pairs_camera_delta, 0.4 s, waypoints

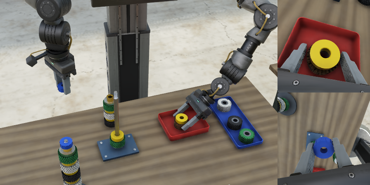R -246 -18 1276, -1 76 65, -65 -49 58, 35. L 169 115 1573, -72 66 18, -38 -60 70, 66. Camera 1890, 1 -76 -64

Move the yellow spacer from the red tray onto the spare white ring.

R: position x=+0 y=+0 z=+0 grip=-10 | L: position x=+0 y=-5 z=-5 grip=+5
